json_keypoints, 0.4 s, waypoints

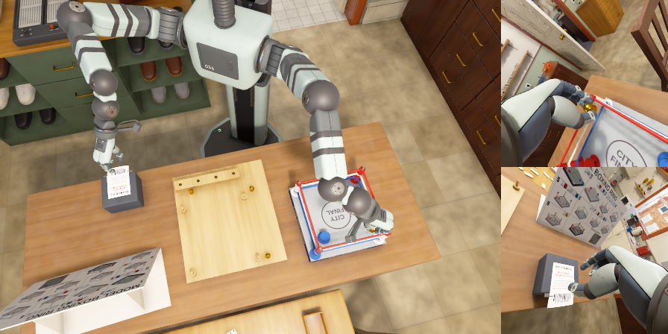R 563 -167 193, 0 1 -100, 100 0 0, 19, tips 13 17 105, 13 61 105, 5 36 62, -8 34 55. L 458 635 191, 0 0 -100, 23 -97 0, 10, tips 12 -28 103, 20 -51 105, 6 -51 105, -9 -36 47. Base. Camera 790 398 1137, -37 -16 -92, -38 93 -1
{"right": {"points": [562.5, -168.4, 313.1, 543.0, -167.3, 193.1, 582.0, -167.4, 193.1], "thumb": [12.8, 17.4, 104.6], "index": [12.9, 61.5, 105.3], "middle": [5.1, 36.5, 62.4], "ring": [-8.4, 33.6, 55.3]}, "left": {"points": [458.0, 634.2, 311.2, 461.3, 619.8, 191.2, 454.2, 649.4, 191.3], "thumb": [12.5, -28.1, 103.5], "index": [19.6, -51.3, 104.7], "middle": [5.7, -51.1, 104.8], "ring": [-8.7, -36.3, 47.0]}, "base": [0.0, 0.0, 0.000]}

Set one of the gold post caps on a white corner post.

{"right": {"points": [562.7, -168.3, 313.1, 543.2, -167.1, 193.1, 582.0, -167.2, 193.0], "thumb": [12.9, 17.3, 104.6], "index": [12.8, 61.3, 105.3], "middle": [5.0, 36.8, 62.2], "ring": [-8.4, 33.6, 55.0]}, "left": {"points": [432.7, 691.1, 296.0, 434.5, 682.5, 175.9, 429.8, 702.0, 176.1], "thumb": [13.2, -35.9, 101.3], "index": [18.8, -47.9, 103.6], "middle": [5.6, -47.1, 103.3], "ring": [-9.0, -35.6, 46.8]}, "base": [-0.1, 0.2, 0.000]}
